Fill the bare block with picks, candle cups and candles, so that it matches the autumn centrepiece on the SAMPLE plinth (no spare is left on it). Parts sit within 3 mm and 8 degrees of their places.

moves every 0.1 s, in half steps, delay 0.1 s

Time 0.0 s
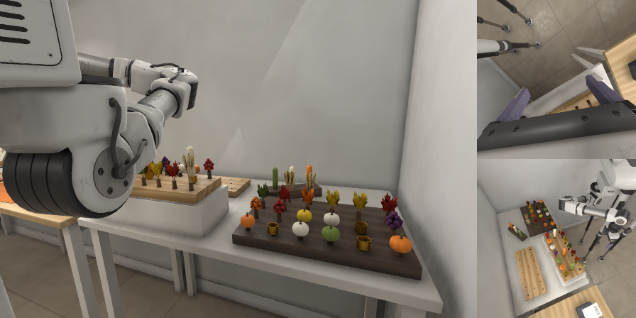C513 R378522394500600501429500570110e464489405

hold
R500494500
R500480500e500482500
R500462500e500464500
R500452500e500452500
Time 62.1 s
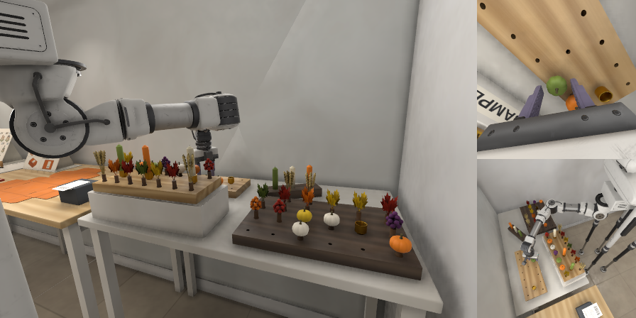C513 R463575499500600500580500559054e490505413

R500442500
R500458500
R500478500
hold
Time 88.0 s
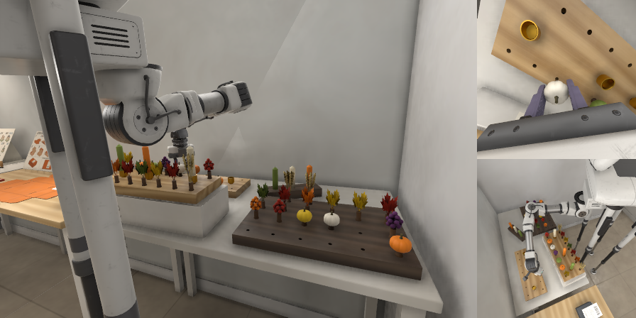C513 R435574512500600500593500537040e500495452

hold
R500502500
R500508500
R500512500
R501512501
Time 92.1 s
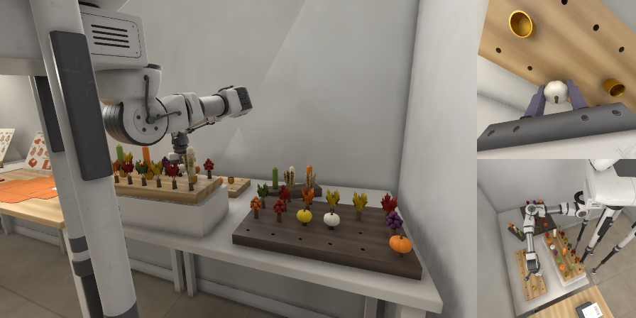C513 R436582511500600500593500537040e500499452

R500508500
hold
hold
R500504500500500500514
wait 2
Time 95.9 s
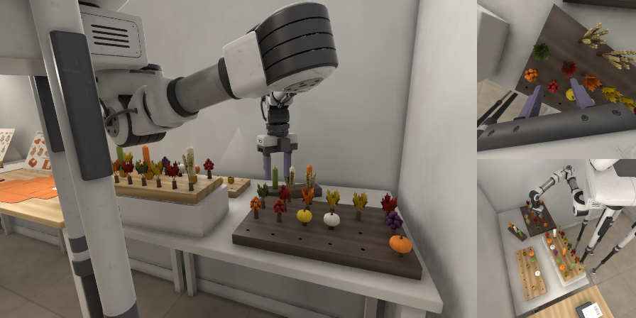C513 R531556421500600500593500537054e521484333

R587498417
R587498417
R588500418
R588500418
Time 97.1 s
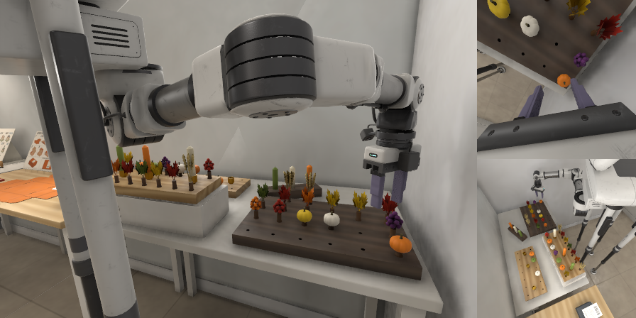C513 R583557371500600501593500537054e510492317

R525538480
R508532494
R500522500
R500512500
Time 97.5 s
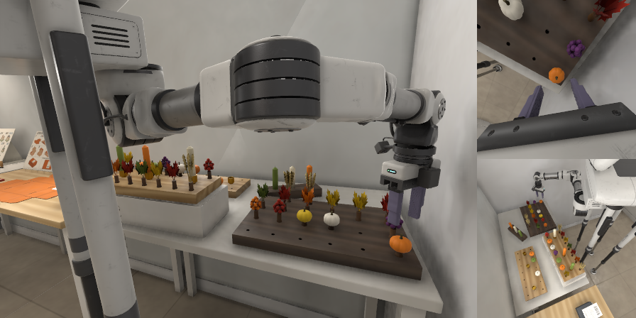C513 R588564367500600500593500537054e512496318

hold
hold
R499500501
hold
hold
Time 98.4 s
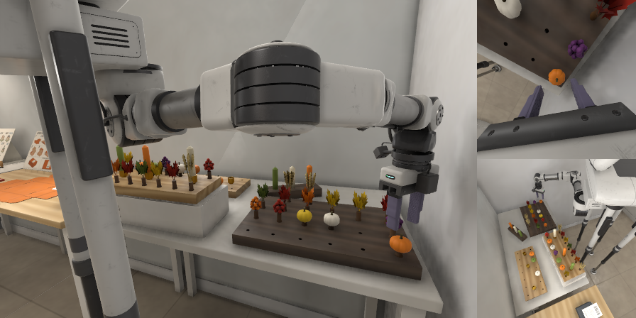C513 R588567367500600500593500537054e512498318

R500562500
R500556500
R500544500
R499532501
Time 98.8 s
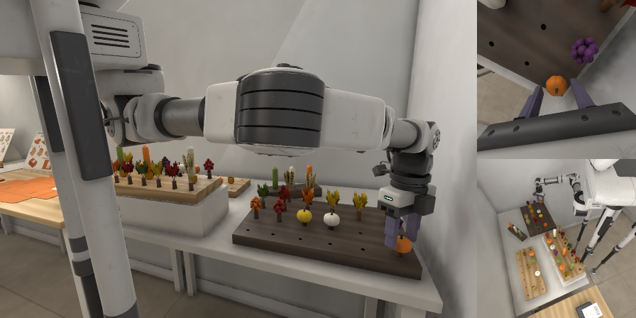C513 R588579367500600500593500537054e513504319

R499518501
hold
hold
R500500500500500500480
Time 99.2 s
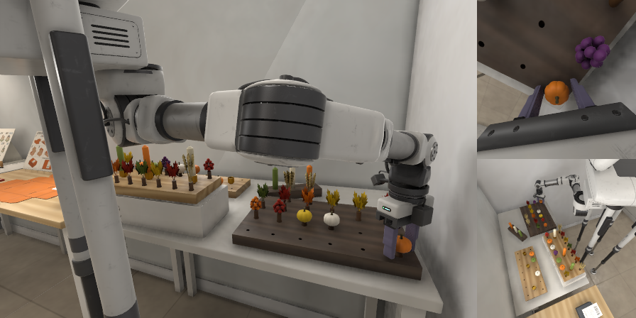C513 R588583367500600500593500537054e513506319

hold
hold
hold
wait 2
R500498500
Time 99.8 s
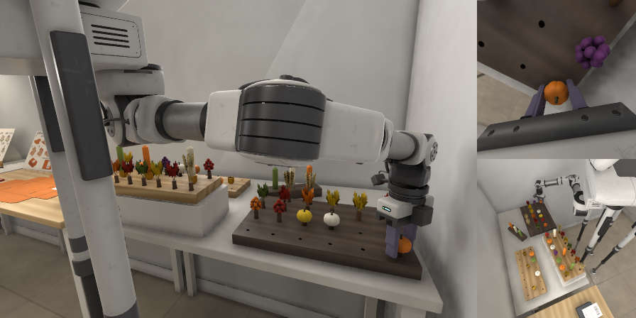C513 R588583367500600500593500537039e513506319

R500494500
R500490500
R500484500
R500480500
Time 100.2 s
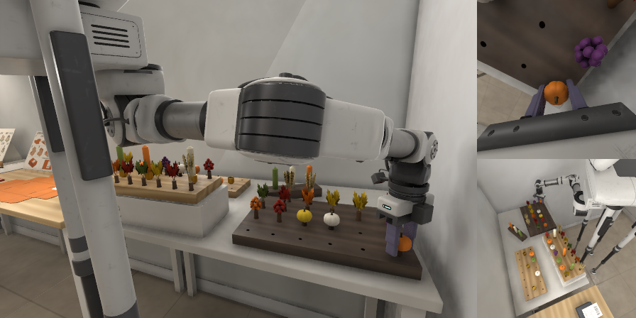C513 R588582367500600500593500537039e513505319

R501476499
R501474499
R500464500
R499452501
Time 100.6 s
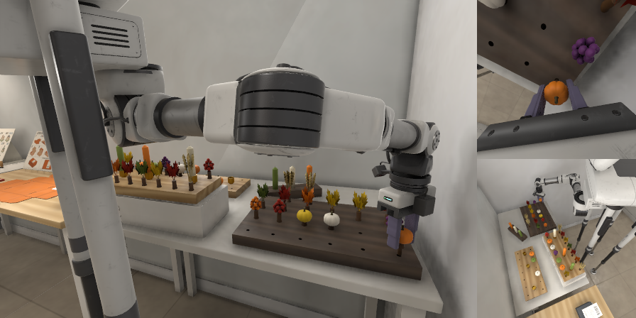C513 R588577367500600500593500537039e513503319

R493436507
R485422516e491468494
R458416543e487458493
R430420574
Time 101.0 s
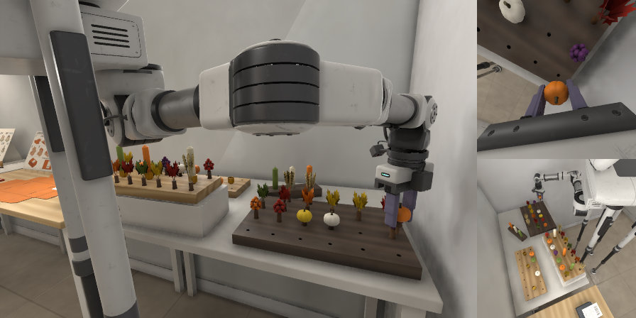C513 R586563369501600500593499537039e512497318

R406438599
R396462609
R391484611
R389494616
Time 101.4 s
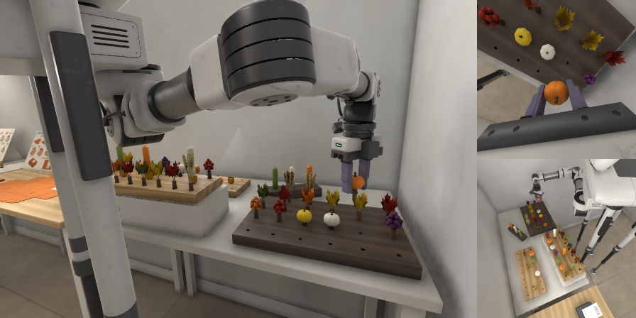C513 R567553389501600500593500537039e510488318

R388498617
R388500617
R388500614
R387500613
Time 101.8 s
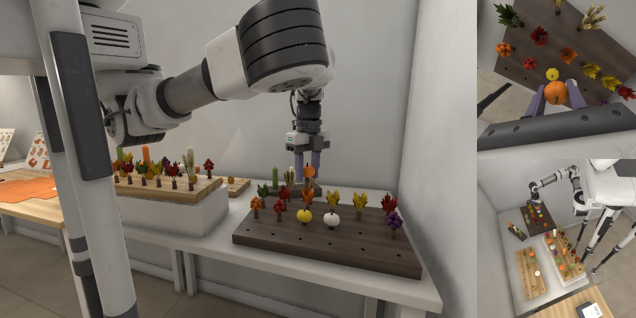C513 R545552412500600499593500537039e515484325

R387500613
R385500612
R385500609
R384500607
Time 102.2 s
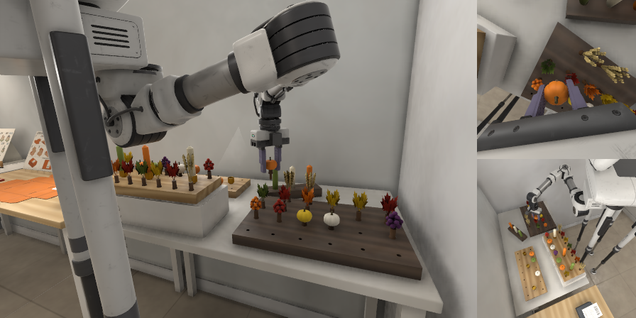C513 R522553434501600499593500537039e525481342

R382500606
R382500606
R381500604
R379500603
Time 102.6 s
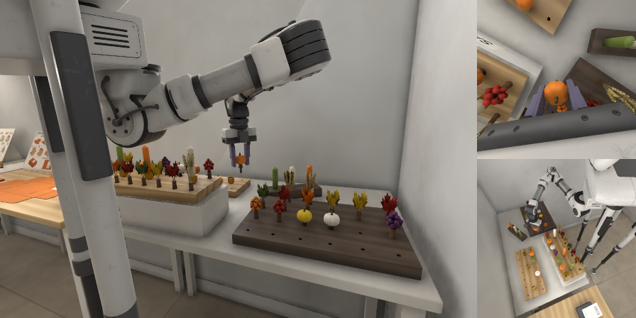C513 R498553456501600500593500537039e532478370

R379500600
R379500600
R379500600
R378500599
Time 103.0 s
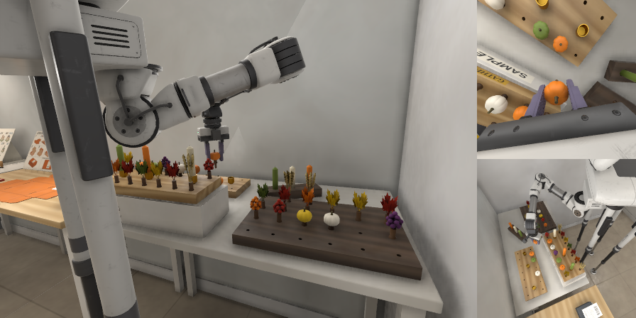C513 R474553476501600500593499537039e529476402

R378502596500500500500
R378502596
R378508599
R378514599
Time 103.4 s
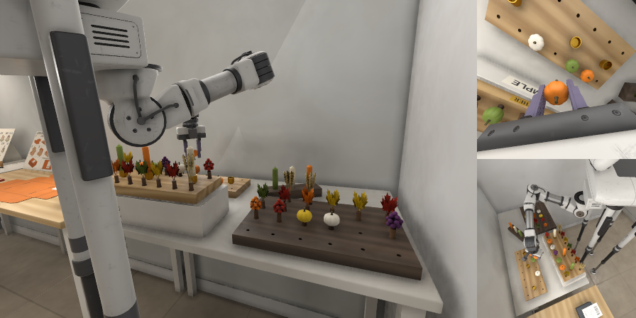C513 R449553496501600500593499536039e515478431

R384534593
R392558587500498500500
R420576564
R454580539
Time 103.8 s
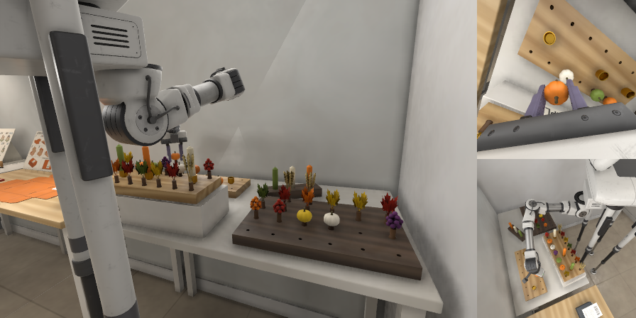C513 R428559512501600500593500537039e494485453

R483566517
R497548506
R501530501
R503518500
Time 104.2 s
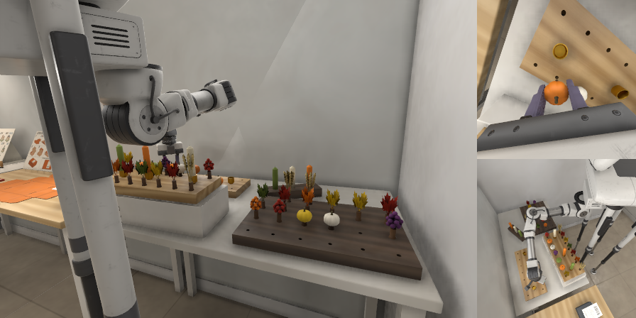C513 R421573518500600500593500537039e487493459

R503508500
R503504500
R500502500
hold
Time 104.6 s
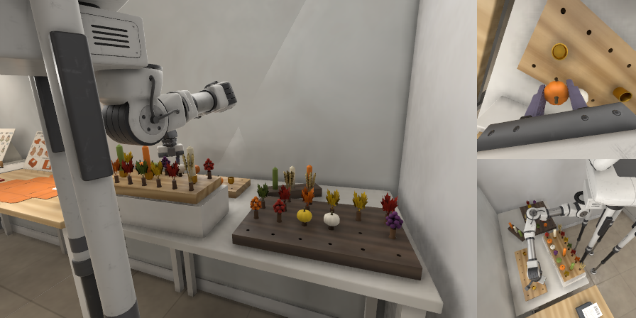C513 R422574518500600500593500537039e487494460

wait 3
R501504499
R500510497
R499514496
R497512497
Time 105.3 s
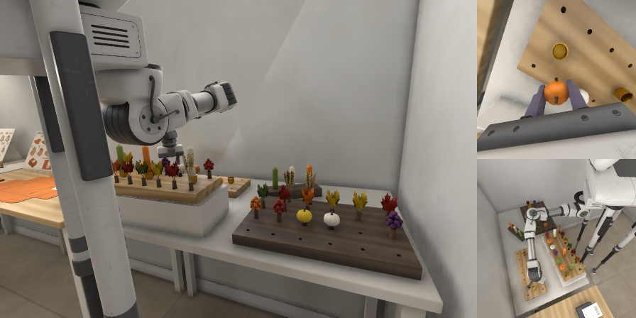C513 R422575518500600500593500537039e487495460

R499512499
R500512500
R500512500
R500512500
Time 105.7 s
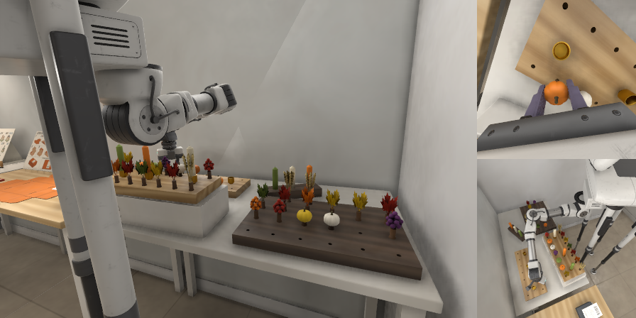C513 R421578517500600500593500537039e487496460

R500512500
R500514500
R500512500
R500512500
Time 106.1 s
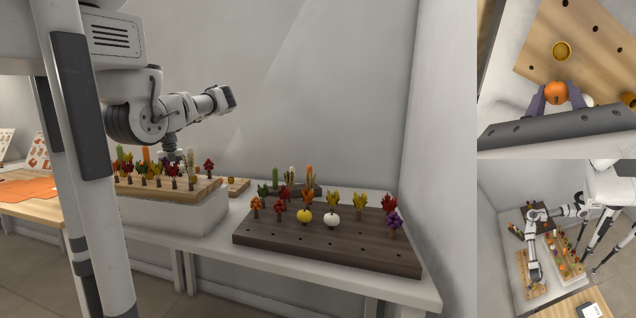C513 R421580517500600500593500537039e487497460

R500512500
R500512500
R499510499
hold
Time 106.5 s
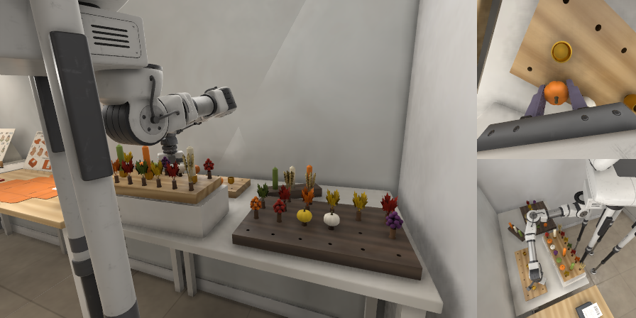C513 R421583517500600500593500537039e487499460

hold
R500502500500500500513
hold
hold
hold
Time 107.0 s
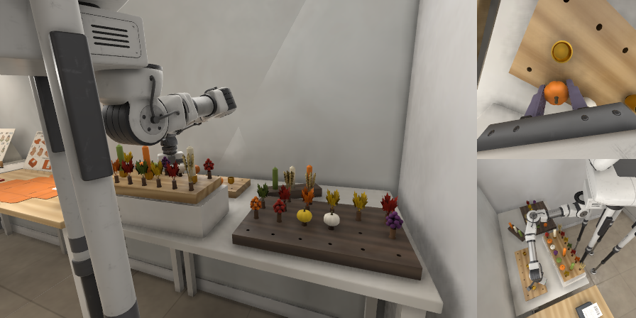C513 R421583517501600500593499537039e486499460

hold
hold
R500498500
R500486500
R500470500
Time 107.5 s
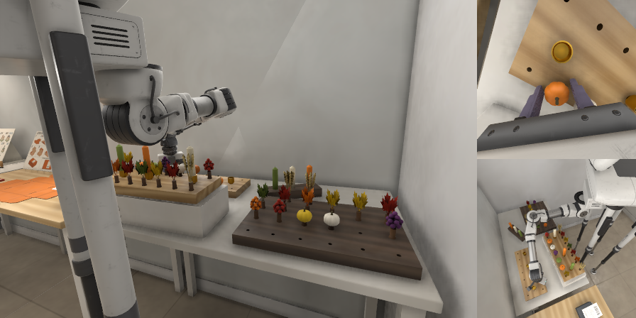C513 R421583517501600500593499537052e486499460

R503446500
R508428497
R527416484
R546416470
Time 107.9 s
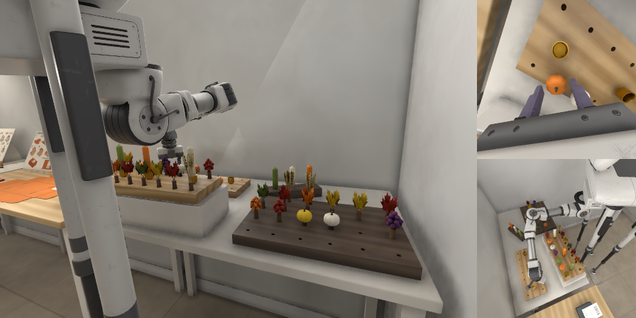C513 R422574517501600500593499537052e488494459

R570428457
R581444448
R590462442
R593476440499500501500
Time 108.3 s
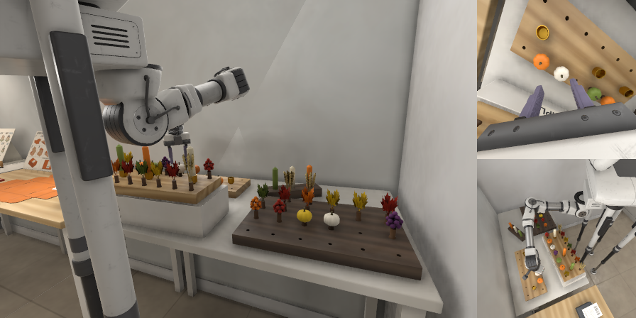C513 R432560510501600501593499537052e500484449

R596486437
R596492437
R594494435500500500500
R593496434
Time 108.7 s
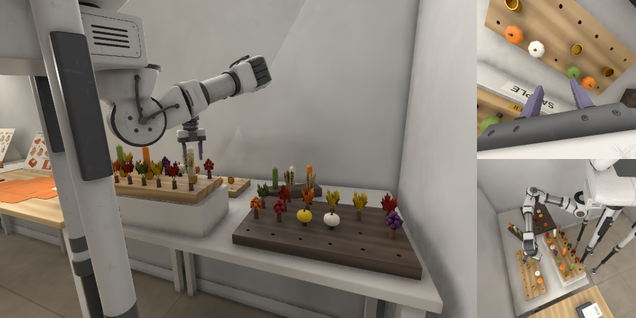C513 R453556496500600500593500537052e515479432

R591496430
R590494428e548498396
R587494426
R585496424500500500500
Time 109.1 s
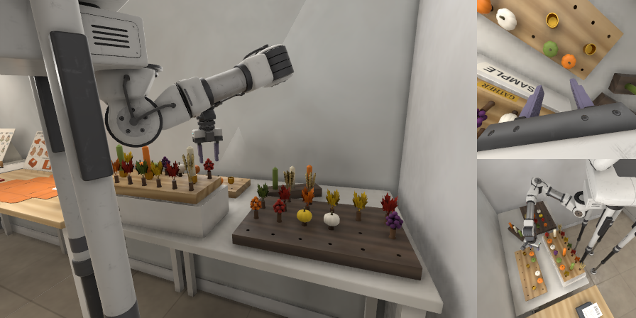C513 R472555482500600500593500537052e526478412

R581496423
R580496419
R577496416
R574496413
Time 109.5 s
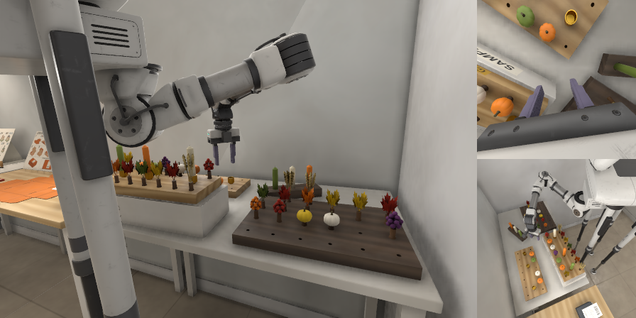C513 R489554466500600501593500537052e532477388

R571496410
R570496409
R567496409
R566496407
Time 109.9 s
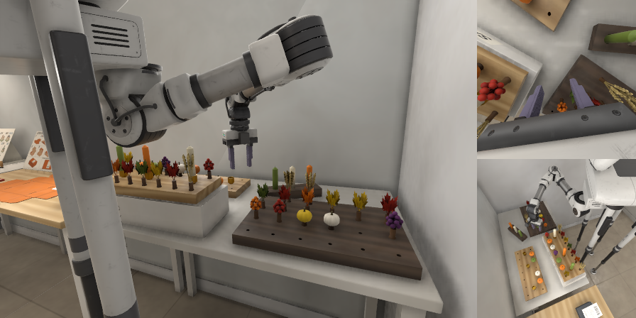C513 R503553448500600500593500537052e531477363

R564498406501500499500
R565500405
R564504406
R564510409
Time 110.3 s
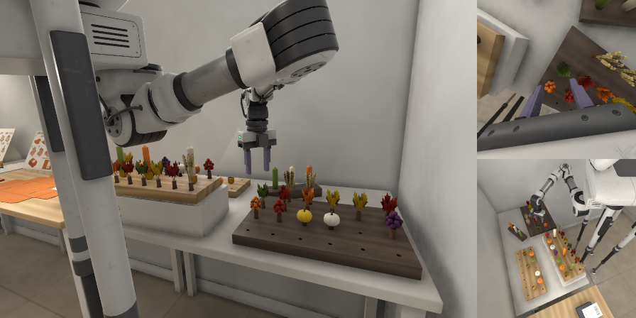C513 R516553429500600501593500537052e523479339

R553522423
R540534442
R521538467
R508534489
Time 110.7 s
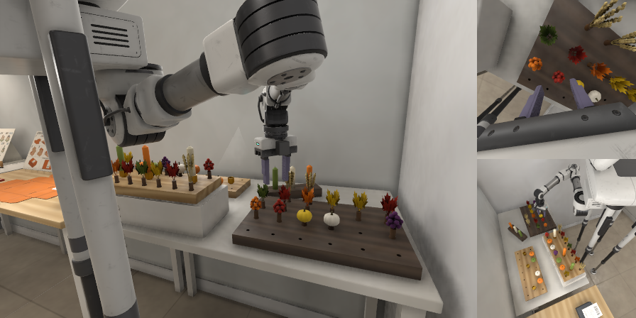C513 R527557413500600501593500537052e514482324

R500524500
R499514501
hold
hold
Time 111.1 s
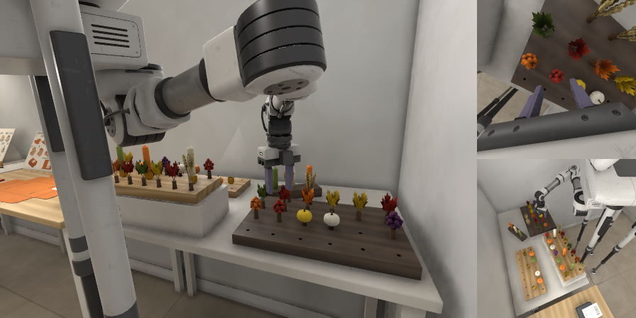C513 R528562411500600501593500537052e514485324

hold
R500514500
R500530500
R499548501
R499556501
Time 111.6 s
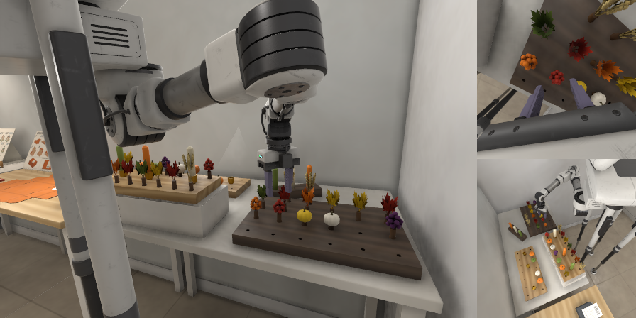C513 R528564411500600501593500537052e515486324

R499556501
R500550500
R500538500
R500526500
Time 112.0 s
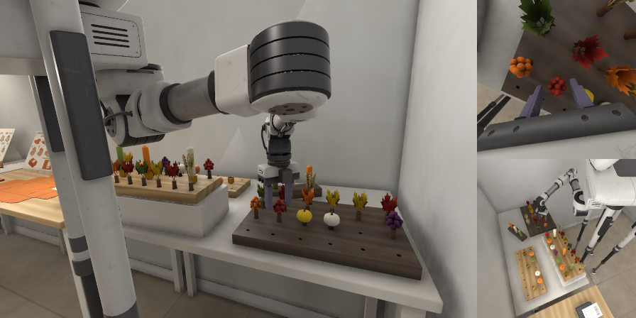C513 R528576412500600500593500537052e517492325

R500512500
hold
hold
R500500500500500500476
hold
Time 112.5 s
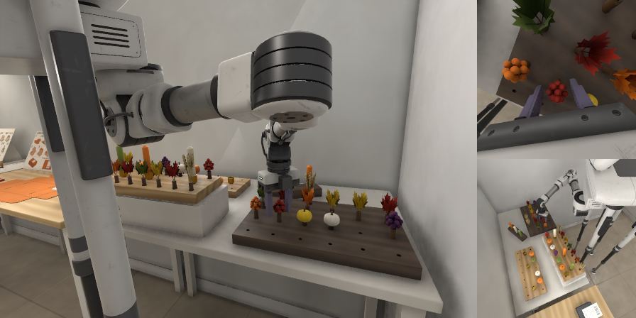C513 R528579411500600500593500537052e518494326

hold
hold
hold
hold
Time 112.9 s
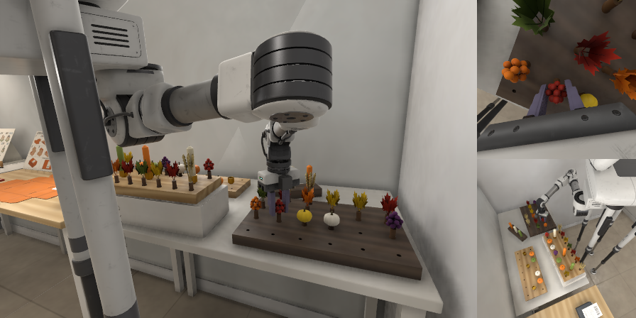C513 R528579411500600500593500537033e518494326

R500498500
R500494500
R500488500
R500484500
R500480500
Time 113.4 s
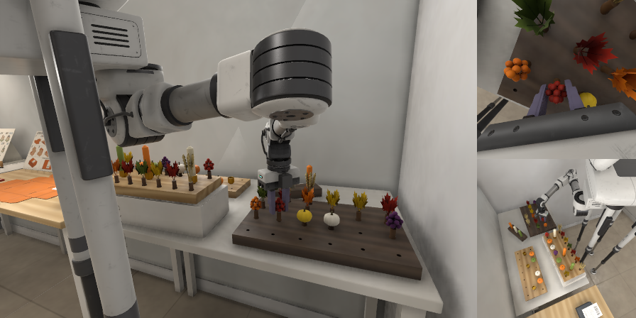C513 R528578412500600501593500537033e518493325

R501476499
R501472499
R500462500e493486496
R499448501
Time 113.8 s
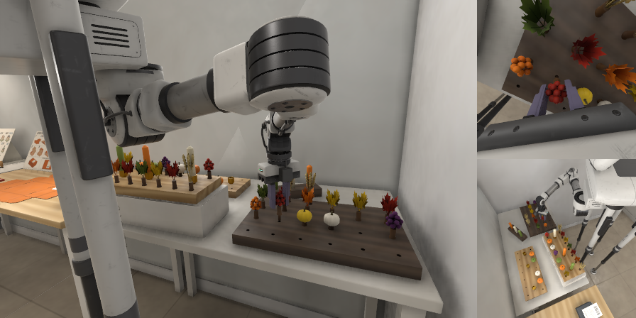C513 R528573411500600501593500537033e517490325

R497430503
R493418510
R476414533
R460420556
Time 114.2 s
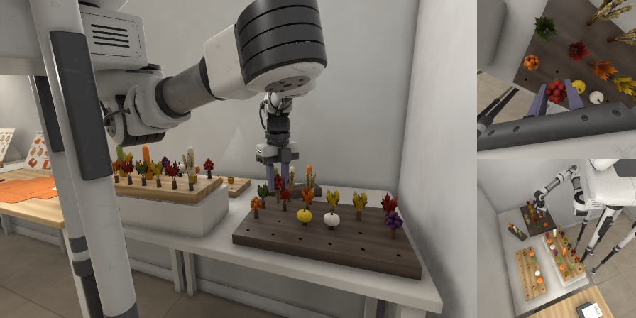C513 R527558413500600501593499537033e515484324

R444440574
R436462586
R430480591e552496596
R430490594e556520608
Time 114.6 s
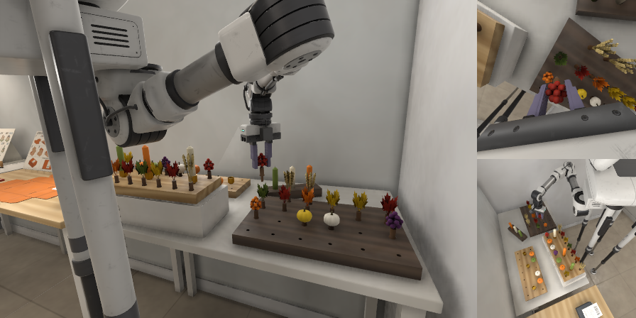C513 R515547428500600500593499537033e520476336

R430500594e549516615
R429504593499500501500e538500624
R426504593
R425504591
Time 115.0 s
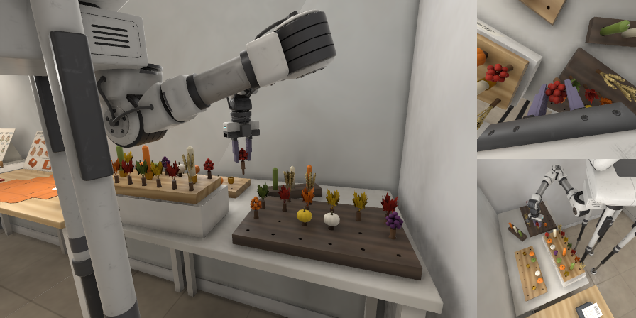C513 R501547447500600499593500537033e530477359

R426504590
R423504587
R419504586
R416506583
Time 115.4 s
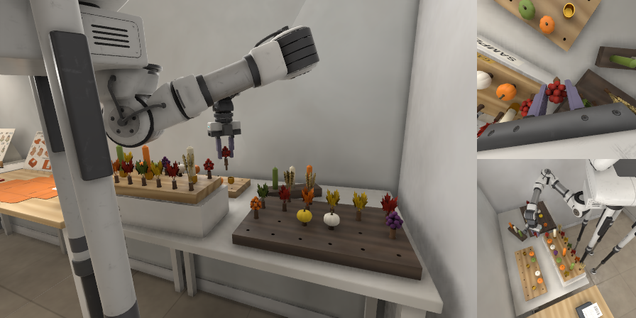C513 R486548466500600500593500537033e532476385

R416506580
R415506579
R412504576
R407504575500500500500
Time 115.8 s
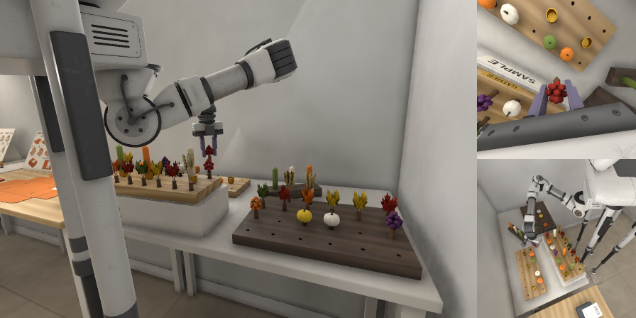C513 R468549482500600500593500537033e526475410

R407506572
R406506570
R406506567
R403504565
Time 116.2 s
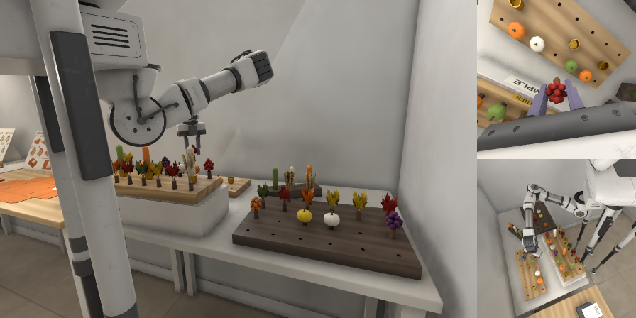C513 R449550497500600500593500537033e515477431

R402506563
R402508563500500500500
R402514563
R403522562
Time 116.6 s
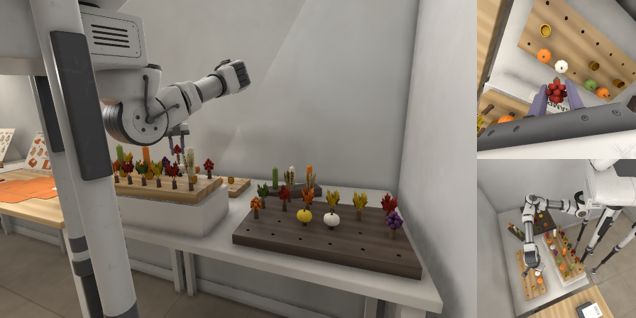C513 R432550508500600500593500537033e499480449

R406534559
R414546553
R437558542
R461566526
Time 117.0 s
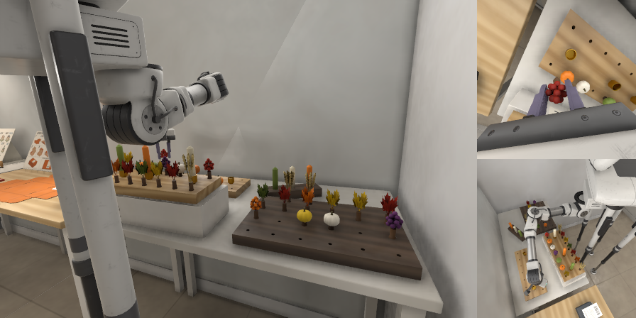C513 R411558521500600499593500537033e480486461

R483558511
R496542504
R501522501
R500512500
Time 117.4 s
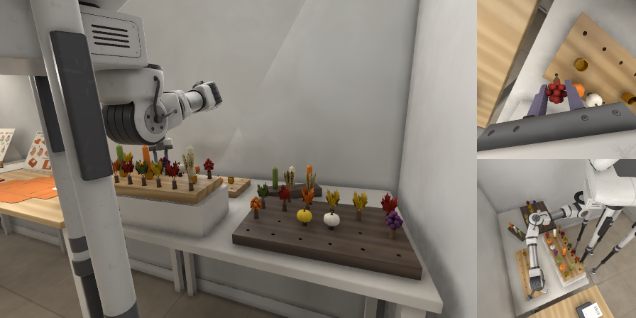C513 R408568524500600500593500537033e474493465

R500506500
R500504500
hold
hold
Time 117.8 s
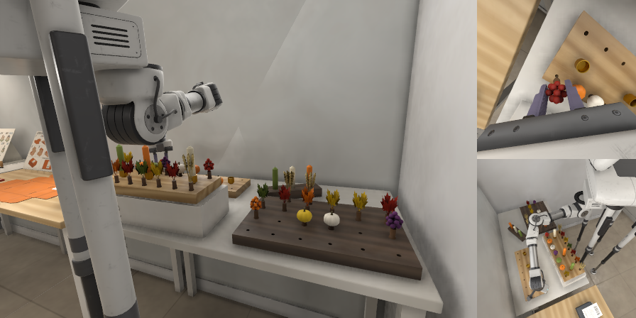C513 R407569524500600500593500537033e474494465

hold
R501502499
R501508499
R501512499
R499512499
R499512499
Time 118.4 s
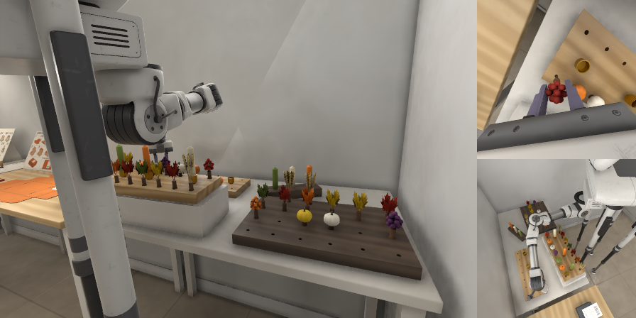C513 R408571523500600500593500537033e475495465

R500512500
R500512500
R500510500
R500512500
